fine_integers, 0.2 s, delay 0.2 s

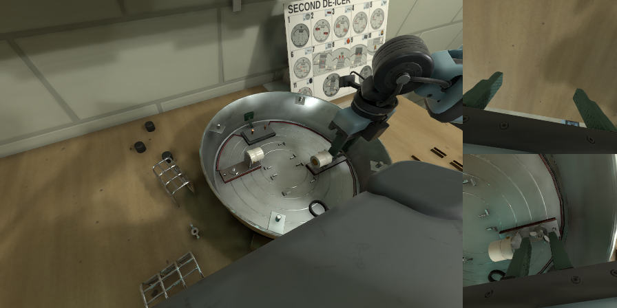R 347 -402 55, 1 0 -100, -2 -100 0, 28. L 342 412 149, 0 -1 -100, 0 -100 1, 110. Base. Head -26 52. Camera 193 -33 413, 56 -27 -78, -43 -90 0
34703,-40166,5507,-31382,316,-147,2840,34224,41179,14903,31309,17,-12,11000,0,0,0,-4489,9021

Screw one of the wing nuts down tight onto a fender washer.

34718,-40149,4316,-30874,-5902,-91,39,34220,41182,14903,31309,17,-12,11000,-13,-7,0,-4473,9016
